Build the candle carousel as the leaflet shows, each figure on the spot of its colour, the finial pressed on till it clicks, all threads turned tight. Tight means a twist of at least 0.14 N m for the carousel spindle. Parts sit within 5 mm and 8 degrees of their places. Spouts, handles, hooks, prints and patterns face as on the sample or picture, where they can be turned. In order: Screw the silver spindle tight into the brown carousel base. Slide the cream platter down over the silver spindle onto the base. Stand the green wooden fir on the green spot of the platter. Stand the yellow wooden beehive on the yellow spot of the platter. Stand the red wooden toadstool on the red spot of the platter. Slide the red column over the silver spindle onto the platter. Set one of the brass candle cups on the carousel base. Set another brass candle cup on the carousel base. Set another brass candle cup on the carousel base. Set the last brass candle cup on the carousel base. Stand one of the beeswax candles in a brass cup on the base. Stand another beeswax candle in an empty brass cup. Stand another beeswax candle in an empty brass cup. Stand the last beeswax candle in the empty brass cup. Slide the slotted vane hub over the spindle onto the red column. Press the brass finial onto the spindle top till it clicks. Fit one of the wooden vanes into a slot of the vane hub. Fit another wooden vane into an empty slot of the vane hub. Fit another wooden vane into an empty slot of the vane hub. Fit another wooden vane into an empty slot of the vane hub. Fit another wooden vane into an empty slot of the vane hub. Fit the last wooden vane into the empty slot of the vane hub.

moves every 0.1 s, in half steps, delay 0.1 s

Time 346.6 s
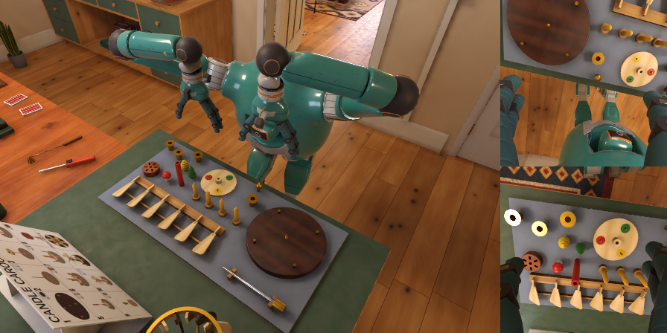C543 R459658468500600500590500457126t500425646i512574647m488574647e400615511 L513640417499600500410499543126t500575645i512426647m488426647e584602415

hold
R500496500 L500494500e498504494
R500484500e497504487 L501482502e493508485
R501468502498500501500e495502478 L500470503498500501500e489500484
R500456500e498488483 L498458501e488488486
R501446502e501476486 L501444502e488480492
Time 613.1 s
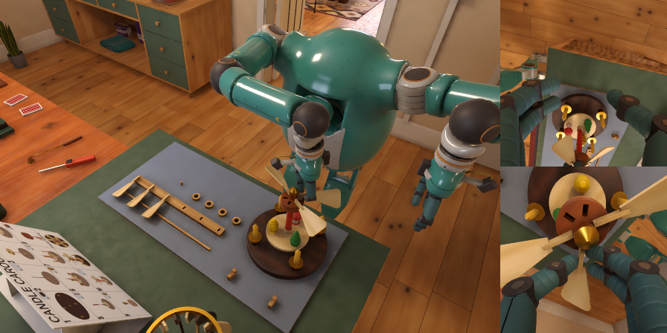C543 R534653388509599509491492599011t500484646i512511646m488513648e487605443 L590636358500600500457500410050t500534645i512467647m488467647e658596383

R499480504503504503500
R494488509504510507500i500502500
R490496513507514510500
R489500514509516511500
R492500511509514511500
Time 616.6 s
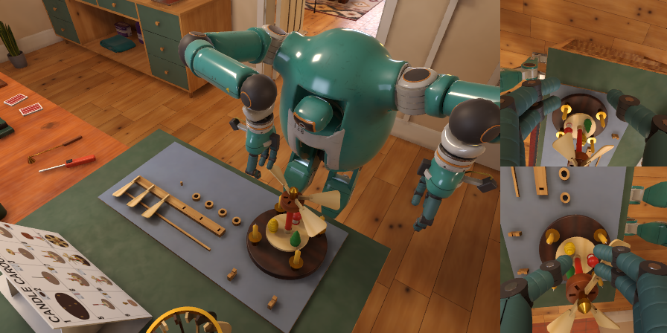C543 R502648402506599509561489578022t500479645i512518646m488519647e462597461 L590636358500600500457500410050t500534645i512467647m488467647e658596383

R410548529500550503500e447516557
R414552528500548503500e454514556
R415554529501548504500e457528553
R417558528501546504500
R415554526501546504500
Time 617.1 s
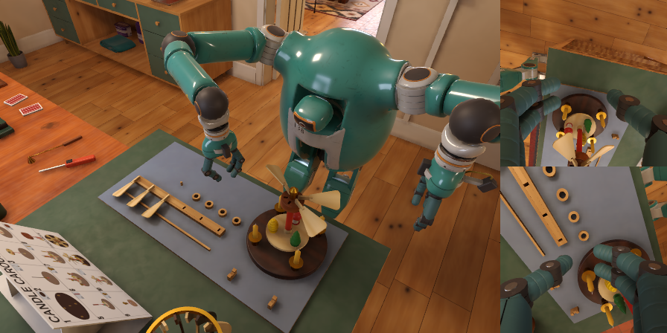C543 R478663411506600507590491542022t500479645i512518646m488519647e449603477 L590637358500600500457500410050t500534645i512467647m488467647e658596383

R415554526501548504500
R415556529500548503500
R417554528500548503500
R415554526501548504500
R415556526501546504500e485516536
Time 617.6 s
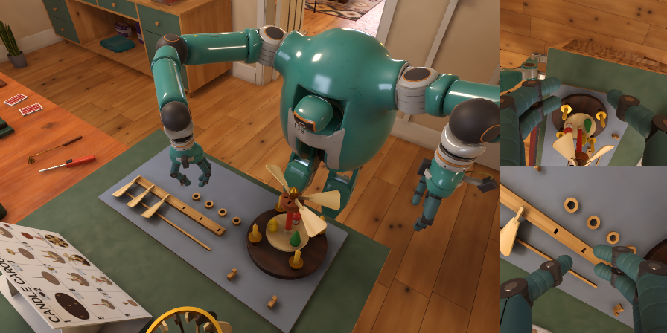C543 R454678419506600505600495497022t500479645i512518646m488519647e442610489 L590636358500600500457500410050t500534645i512467647m488467647e658596383

R417556528499546504500e488514533
R418552526499546504500
R424546523501542504500
R442540519503532503500
R462526510500522503500
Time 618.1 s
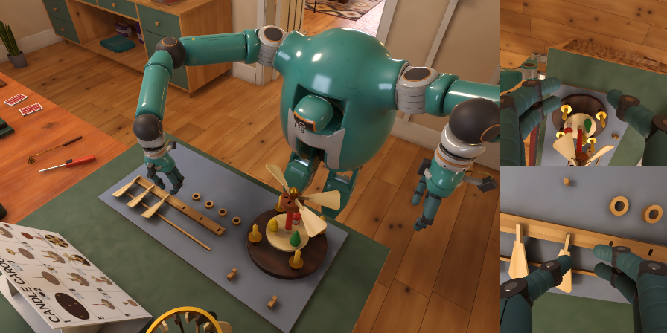C543 R434691426504600504591498459022t500479645i512518646m488519647e440615495 L590636358500600500457500410050t500534645i512467647m488467647e658596383

R483512506
R494502503499502501500
hold
R501500499500500500500
R501504499
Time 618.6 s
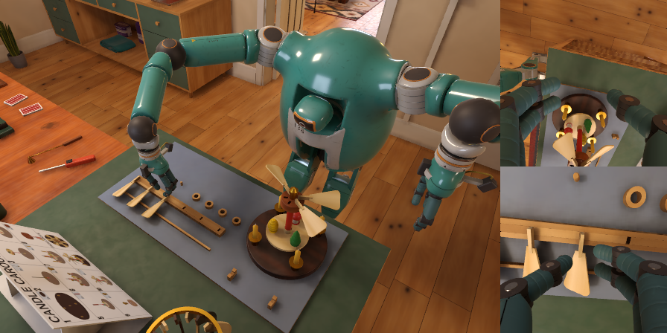C543 R431693426503600503589499455022t500479645i512518646m488519647e440616496 L590636358500600500457500410050t500534645i512467647m488467647e658596383

R500518500501500501500
R500534500501502501500
R500542500
R500540500
R500532500
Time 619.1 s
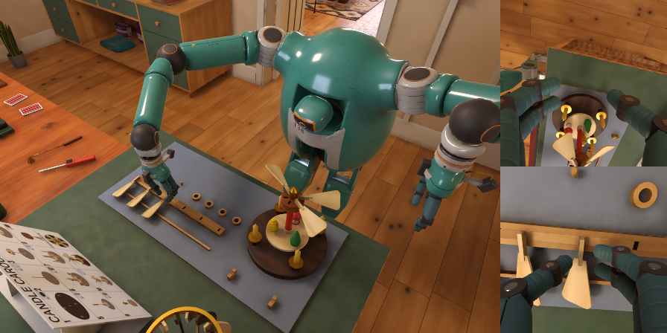C543 R431701426503600504589499454022t500479645i512518646m488519647e440621494 L590636358500600500457500410050t500534645i512467647m488467647e658596383

R501520501
R501510501
hold
hold
Rt500504500i500497500m500496500
Rt500505500i500496500m500495500
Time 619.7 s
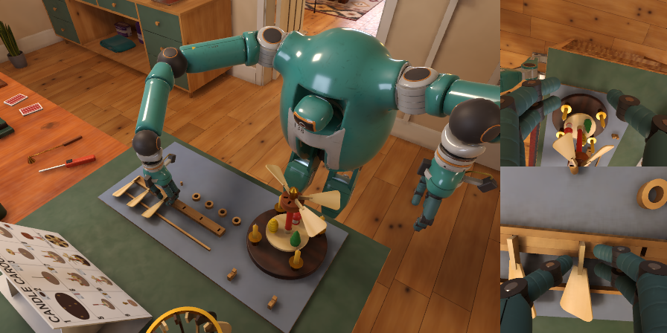C543 R431704427503600504589500454021t500480645i512518646m488518647e440622494 L590636358500600500457500410050t500534645i512467647m488467647e658596383

Rt500505500m500495500
Rt500505500i500496500m500495500
Rt500505500i500496500m500495500
Rt500505500i500496500m500495500
Rt500505500i500496500m500495500
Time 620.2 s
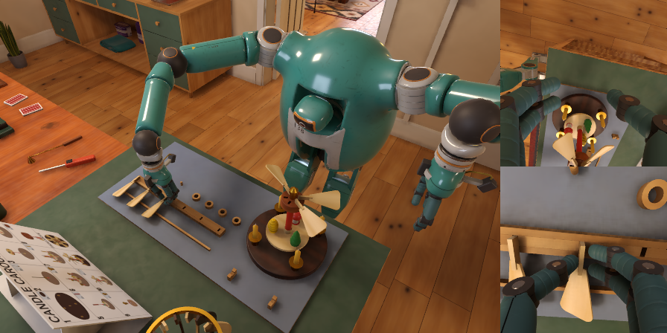C543 R431704427503600504589500454008t500487646i512512646m488511647e440622494 L590636358500600500457500410050t500534645i512467647m488467647e658596383

Rt500500499i500496501m500499500
Rt500499499i500496500
Ri500495500
Rt500503499i500498499m500497499
Rt500507498i500497498m500494498
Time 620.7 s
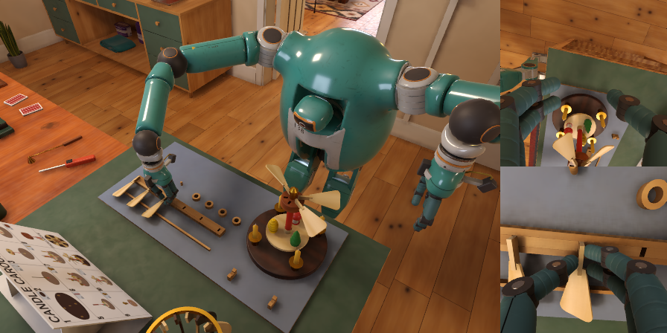C543 R432704427503600504589500454006t500486645i512508647m488510647e440622494 L590636358500600500457500410050t500534645i512467647m488467647e658596383

Rt500511496i500494497m500491497
Rt500511496i500493497
Rm500491496
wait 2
R497498500497500494500
R496496501493500487500
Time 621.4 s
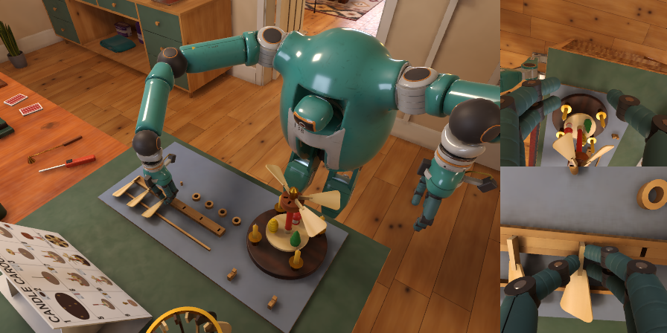C543 R432704427503600504589499454003t500488645i512508646m488509647e440622494 L590636358500600500457500410050t500534645i512467647m488467647e658596383

R497490500
R500480500e497484506
R501460499e497472506
R504446499500502500500
R527440490500510500500
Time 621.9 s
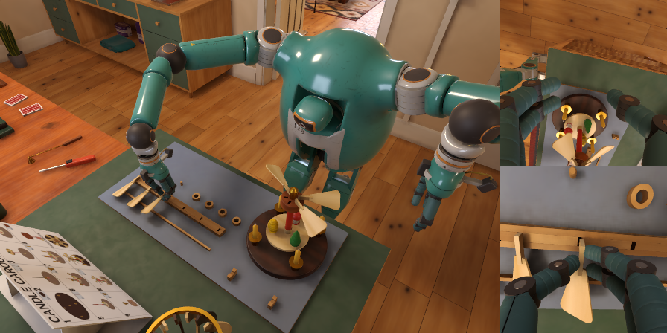C543 R432696426508600501588493454003t500488645i512508646m488509647e439618497 L590636358500600500457500410050t500534645i512467647m488467647e658596383

R554446480500518500500
R572448470500524503500
R580448464501528501500
R583450464501528501500e514470466
R583450467501528501500e515468464
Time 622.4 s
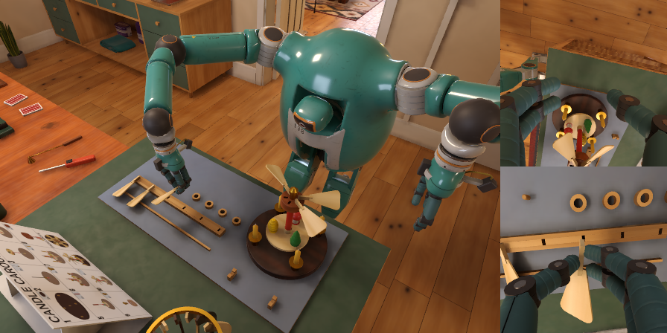C543 R448683419507600499577494437003t500488645i512508646m488509647e440612494 L590636358500600500457500410050t500534645i512467647m488467647e657596383

R583450467501528501500e518470459
R583452464501528501500
R582448462500528503500
R582448465500530503500
R582450465500530500500
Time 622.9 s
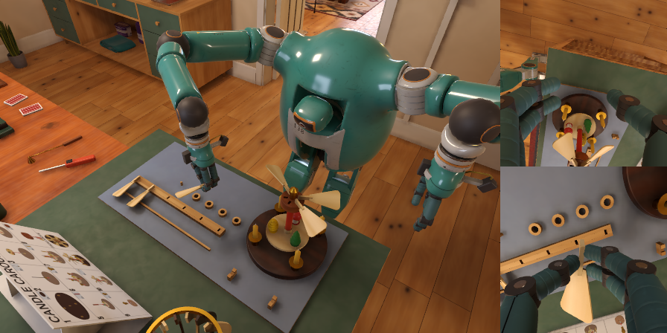C543 R473667408503600498556497417003t500488645i512508646m488509647e447603480 L590636358500600500457500410050t500534645i512467647m488467647e657596383

R583450464500528500500e539468446
R583450464501528501500e546464444
R583450464500528503500e550466446
R583450464500528503500e555468447
R583450464500528503500e560468447
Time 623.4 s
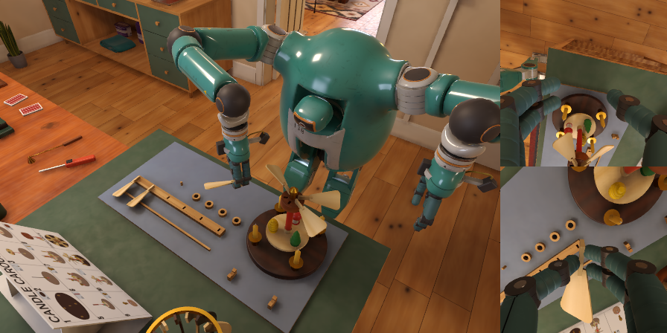C543 R496653398500600497532497405003t500488645i512508646m488509647e460594465 L590636358500600500457500410050t500534645i512467647m488467647e658596383

R583450464499528501500e564468448
R579454465499528501500e566468455
R570474468500524500500
R559496474501520501500
R534520485500512500500
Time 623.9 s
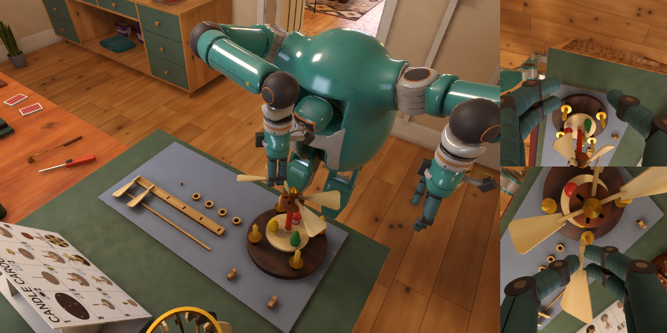C543 R515644389498600497510498401003t500488645i512508646m488509647e474588455 L590636358500600500457500410050t500534645i512467647m488467647e657596383

R510530496
R497522500
R497508500
hold
hold
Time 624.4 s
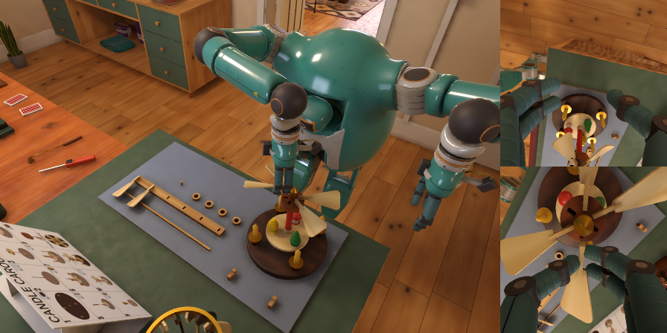C543 R517649388498600497506497400003t500488645i512508646m488509647e477590452 L590636358500600500456500410050t500534645i512467647m488467647e657596383

R506510500500500503500
R510518498500500506500
R510520498500500506500
R504516499
R500514500500500503500
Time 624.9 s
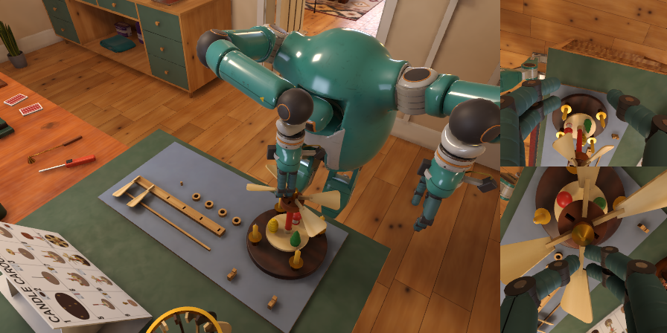C543 R519652388495600497506498400003t500488645i512508646m488509647e479591450 L590636358500600500457500410050t500534645i512467647m488467647e658596383

R500512500500500503500
R501510501501500504500
R500508500500500506500
R500508500500500506500
R500508500500500506500
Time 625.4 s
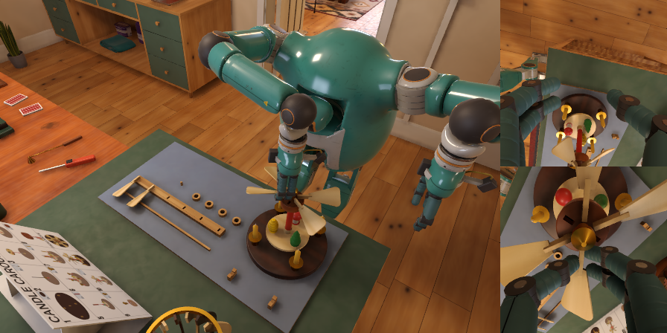C543 R519655388491600498506498400003t500488645i512507646m488509647e480592449 L590636358500600500457500410050t500534645i512467647m488467647e658596383

R501506499
hold
hold
hold
R501500501t500505498i500497499m500496498
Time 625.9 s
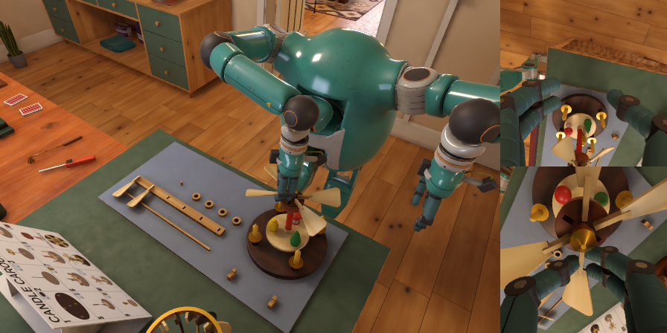C543 R519655388489599497506498400003t500488645i512507646m488509647e481592449 L590636358500600500457500410050t500534645i512467647m488467647e657596383

R501498501501500501500t500501500i500499500m500499500
R501498501t500498500i500501500m500501500
R500496503t500497500i500503500m500503500
R499486501t500496500i500504500m500504500
R499478499i500504500
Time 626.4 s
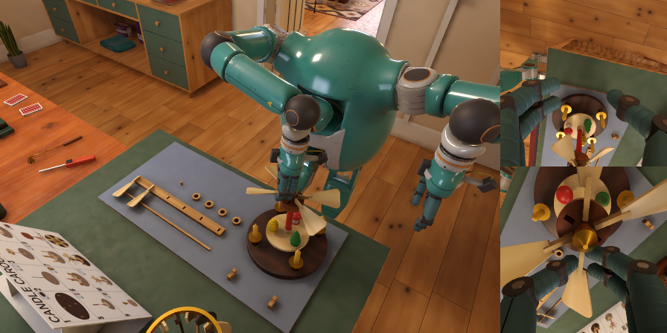C543 R519654388488599498506499400008t500485645i512510646m488512647e481591449 L590636358500600500457500410050t500534645i512467647m488467647e658596383

R501476496497502497500t500499500i500505500m500504500
R504480496496504496500i500504500
R503488494493506496500i500503500
R504496493490510493500t500499500
R506500491489510489500e485496510
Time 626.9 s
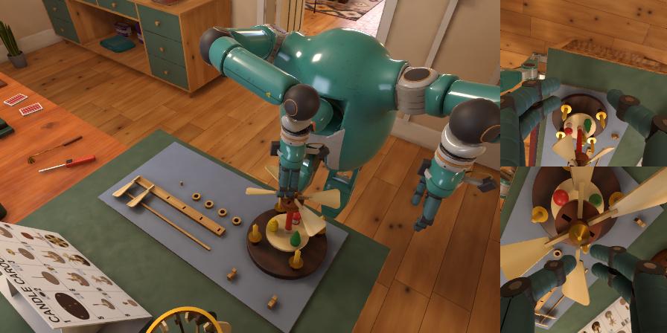C543 R520649387492599493501493400015t500483645i512515646m488516647e480589450 L590636358500600500457500410050t500534645i512467647m488467647e658596383

R506500491489510489500
R506498491489510492500
R504498493490510493500
hold
hold
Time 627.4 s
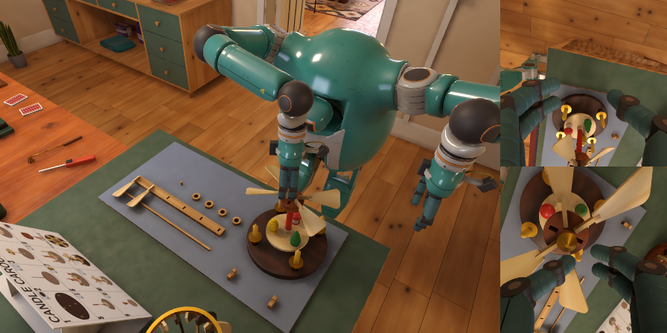C543 R521649384498599485492485401016t500483645i512515646m488516647e477589452 L590636358500600500457500410050t500534645i512467647m488467647e658596383

hold
R499510501499502499500
R497516500
R499518501500502500500
R500516503
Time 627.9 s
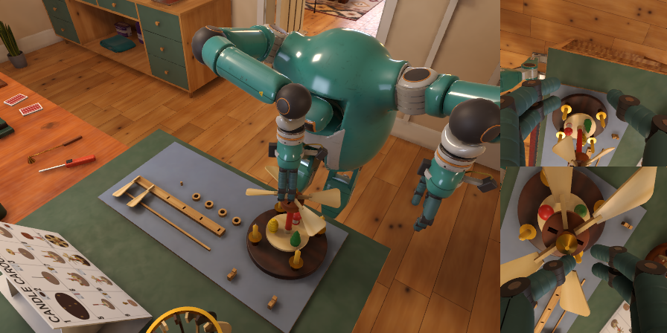C543 R521651385499599484491484402016t500483645i512516646m488516647e476590453 L590636358500600500457500410050t500534645i512467647m488467647e658596383

R500520503t500499501
R500520500
R500516500t500497502
Rt500496502
Rt500495502
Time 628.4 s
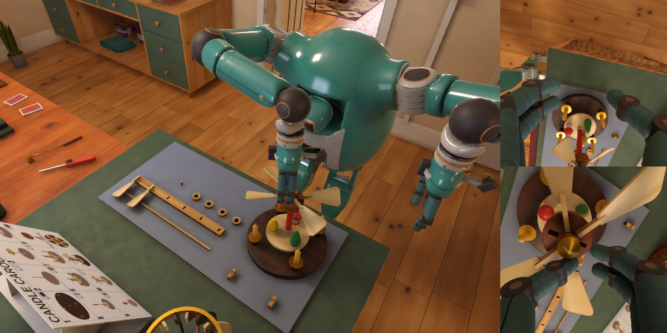C543 R521654385499599484491484402013t500486644i512516646m488516647e475591453 L590636358500600500457500410050t500534645i512467647m488467647e657596383

hold
R500508497t500494502
R500504494t500493503
R499496493
R500482494
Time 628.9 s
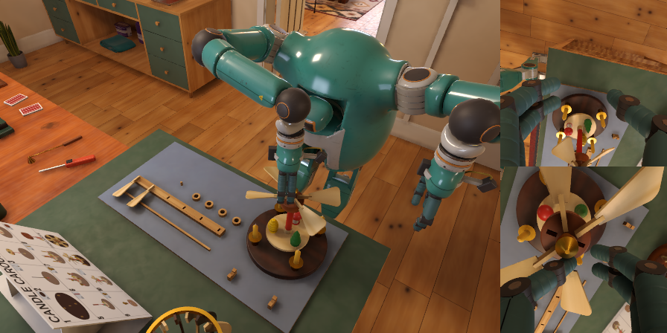C543 R521653384499599484491484402017t500482646i512516646m488516647e476591452 L590637358500600500457500410050t500534645i512467647m488467647e657596383

R497468500500498500500t500493501i500504500m500503499
R479464510500492500500t500498499
R456472522501486501500t500501499i500503500m500502500
R432492535503478500500e447498543
R413508543504472499500t500502499e431508556
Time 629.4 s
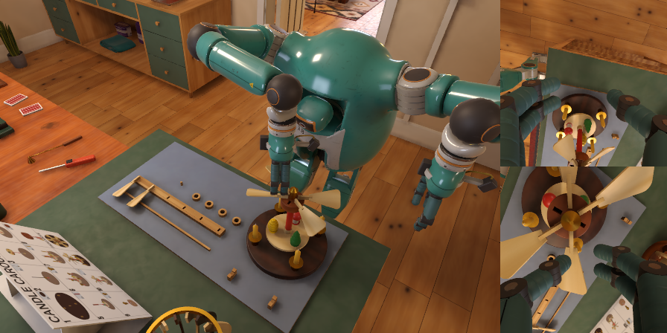C543 R512646388500599485501485401023t500479646i512519647m488519647e469589458 L590636358500600500457500410050t500534645i512467647m488467647e658596383

R404520546504470499500e430520560
R409526545504470499500e437524559
R413532543503470500500e445524559
R413544543504470501500
R414544542503472503500
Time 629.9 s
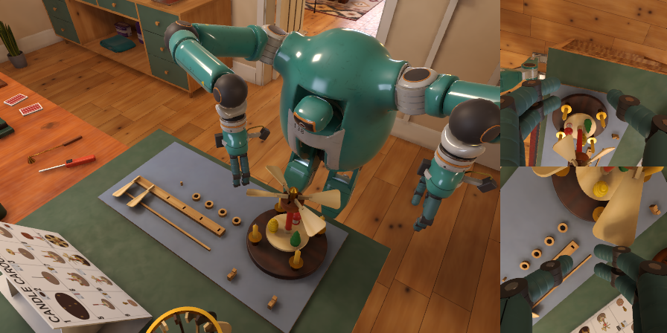C543 R487654401505599489529488405022t500480645i512519647m488519647e452595475 L590636358499600500457500410050t500534645i512467647m488467647e658596383

R416548541504472501500
R416546541504472501500
R416546541503472503500e472520551
R416546541503472503500
R414546542504472501500
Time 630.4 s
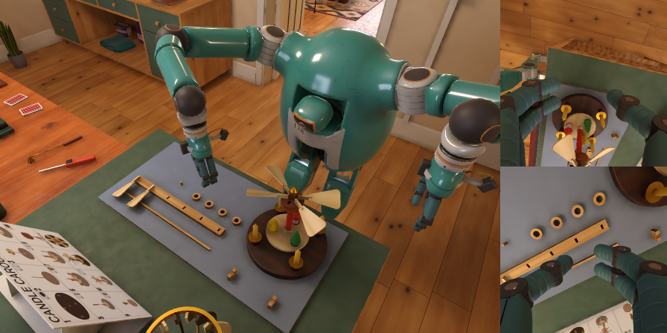C543 R466666412505600494551492415022t500480645i512519647m488519647e445602486 L590636358500600500457500410050t500534645i512467647m488467647e658596383

R417548542504472501500
R416546541503472503500
R414546542503472503500e488516535
R414546542503472503500e490516530
R416546541503472503500e492520526
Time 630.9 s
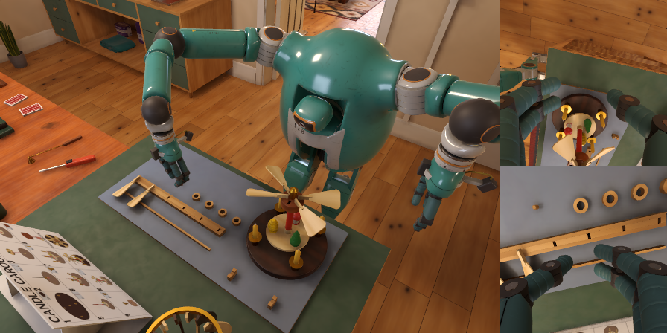C543 R442679424505600499572495431022t500480645i512519647m488519647e440608498 L590636358500600500457500410050t500534645i512467647m488467647e658596383

R416546541503472503500e495522520
R418546540504472501500e496522516
R423540536501474501500e496520513
R441536529501480501500
R463520517501488501500
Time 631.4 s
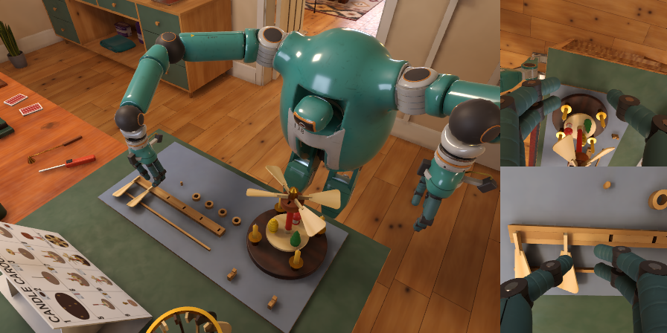C543 R419692436504600503588498452022t500480645i512519647m488519647e438615504 L590637358500600500457500410050t500534645i512467647m488467647e657596383

R482508507501494501500
hold
R500500500
hold
R500504500
R500518500500500503500
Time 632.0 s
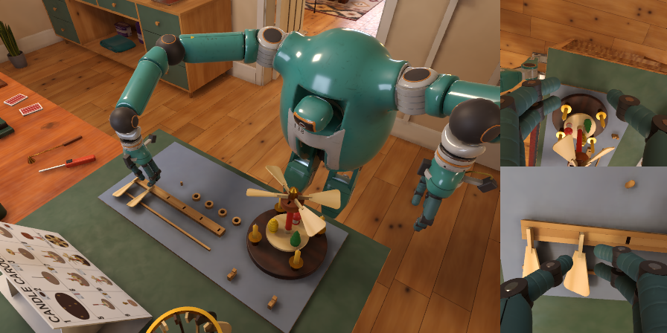C543 R417693437504600504589498454022t500480645i512519647m488519647e438616503 L590636358500600500457500410050t500534645i512467647m488467647e658596383

R500534500
R501542501501500501500
R500542500
R500532500
R501520501
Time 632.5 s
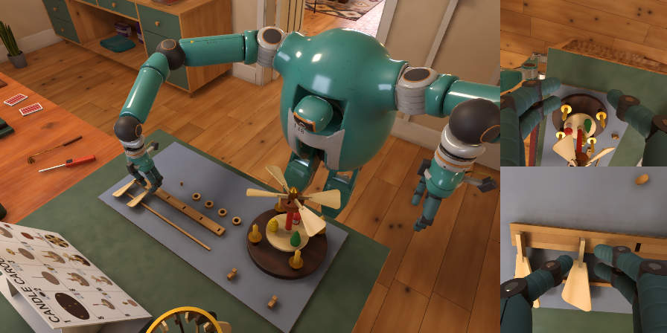C543 R417701437502600505589500454022t500480645i512519647m488519647e438620502 L590636358500600500457500410050t500534645i512467647m488467647e657596383

R500510500
hold
hold
Rt500503500i500496500m500495500
Rt500504500i500495500
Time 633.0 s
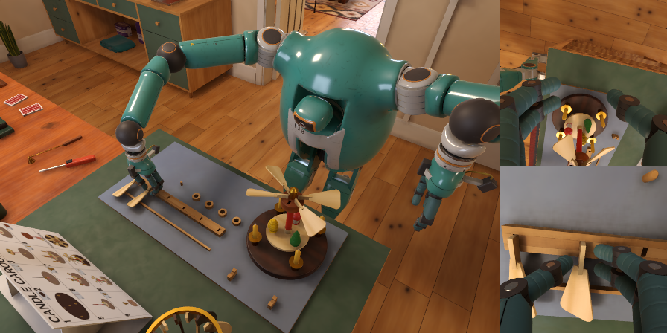C543 R417704438502600504589500454021t500480645i512518647m488518647e438621502 L590636358500600500457500410050t500534645i512467647m488467647e658596383

Rt500504500m500495500
Rt500504500i500495500m500494500
Rt500504500i500495500m500495500
Rt500504500i500495500m500494500
Rt500504500i500495500m500494500
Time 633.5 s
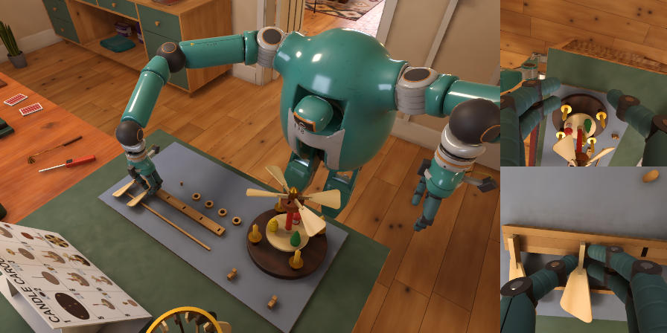C543 R417704438502600505589500454008t500486645i512511647m488510647e438621502 L590636358500600500457500410050t500534645i512467647m488467647e657596383

Rt500505500i500495500m500499499
Rt500499500i500495500m500500499
Rt500503499i500499499m500495498
Rt500507497i500497498m500491497
Rt500511495i500494496m500489496
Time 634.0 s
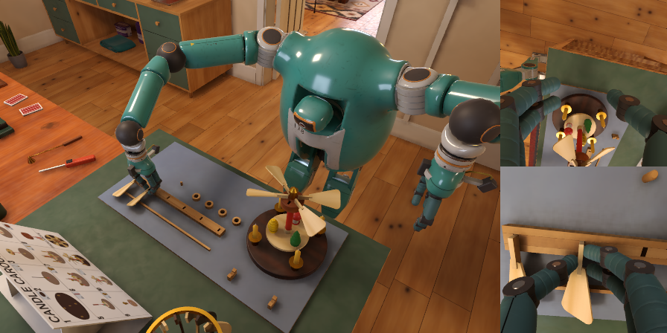C543 R417704438502600505589500455005t500486646i512508646m488509647e438621502 L590636358500600500457500410050t500534645i512467647m488467647e657596383

Rt500512495i500493497
hold
hold
R500492500
R501482501
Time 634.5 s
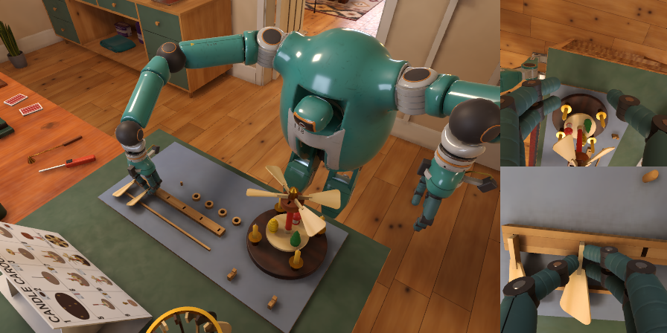C543 R417704438502600505589500455003t500487645i512507646m488508647e438621502 L590636358500600500457500410050t500534645i512467647m488467647e657596383

R500460500
R506444497500506500500e500466508
R530440490500524500500
R558448481500544500500
R578454475501560499500t500505498i500496498m500494498
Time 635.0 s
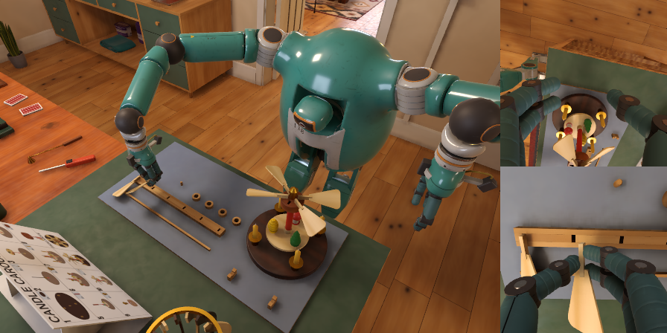C543 R423690435502600503580500439001t500489645i512507646m488507646e438613504 L590636358500600500457500410050t500534645i512467647m488467647e658596383

R586454472500566497500
R589452469499570499500t500506498
R587454471501570499500t500507497i500495498m500493497e507470482
R587454471500570497500t500508497i500494498m500492497e510468476
R587454471499570499500t500509496i500493497
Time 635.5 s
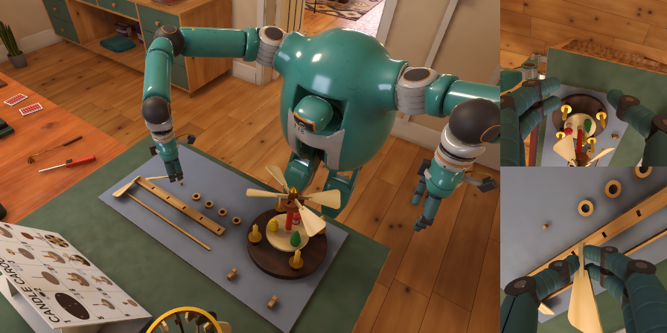C543 R447678427504600500527499404001t500489645i512507646m488507647e440606500 L590636358500600500457500410050t500534645i512467647m488467647e657596383

R587454471499570499500
R589456469501572499500
R586454469501572499500
R587454471500570500500
R587456471500570500500e526464450
